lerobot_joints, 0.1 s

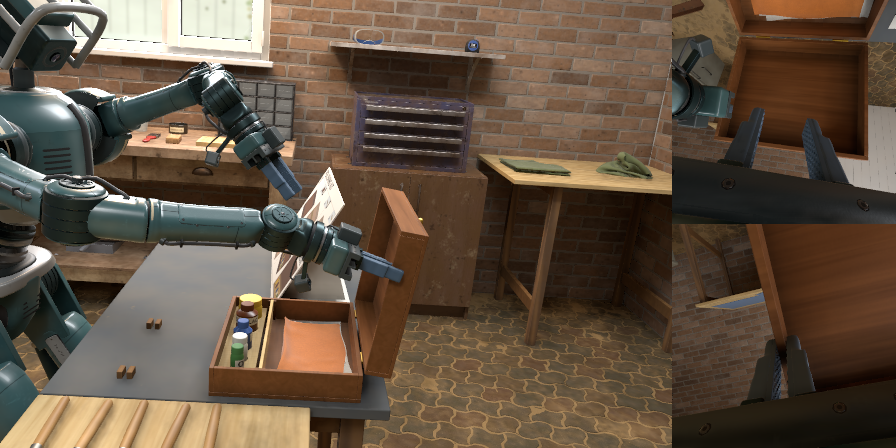R joints 84 28 -91 57 -149 23 61, 797 -199 1047, 94 15 -31, -16 99 0, 8. L joints 113 3 -99 77 -105 73 72, 589 -63 1137, 67 -6 -74, 9 100 0, 39. Torso joints 396. Base. Camera 798 -1170 1404, -10 95 -28, 99 13 7
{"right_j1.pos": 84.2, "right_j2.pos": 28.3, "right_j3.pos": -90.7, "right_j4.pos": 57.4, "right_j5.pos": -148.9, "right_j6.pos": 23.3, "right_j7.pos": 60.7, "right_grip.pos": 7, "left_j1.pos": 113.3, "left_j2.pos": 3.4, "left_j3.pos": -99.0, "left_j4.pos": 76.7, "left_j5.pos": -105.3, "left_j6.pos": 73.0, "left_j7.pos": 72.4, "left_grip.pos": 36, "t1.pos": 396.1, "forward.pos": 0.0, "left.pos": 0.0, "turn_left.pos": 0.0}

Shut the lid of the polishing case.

{"right_j1.pos": 83.4, "right_j2.pos": 32.2, "right_j3.pos": -88.8, "right_j4.pos": 64.8, "right_j5.pos": -151.9, "right_j6.pos": 27.2, "right_j7.pos": 62.8, "right_grip.pos": 0, "left_j1.pos": 113.4, "left_j2.pos": 3.4, "left_j3.pos": -99.0, "left_j4.pos": 76.8, "left_j5.pos": -105.3, "left_j6.pos": 73.1, "left_j7.pos": 72.5, "left_grip.pos": 36, "t1.pos": 396.1, "forward.pos": -0.1, "left.pos": 0.2, "turn_left.pos": 0.0}
